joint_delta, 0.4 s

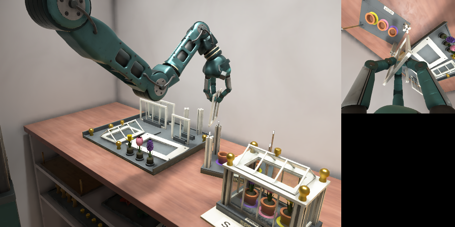R joints -14 45 85 -37 -105 -123, 617 74 278, 11 7 -99, -53 85 0, 3, tips 0 -14 152, 7 4 151, -7 4 151. Torso joints 769. Base. Camera -73 -664 573, 52 78 -34, 84 -55 2

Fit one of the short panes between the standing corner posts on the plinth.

R492485504482519508497t500512494i496491496m504492496 B500500500
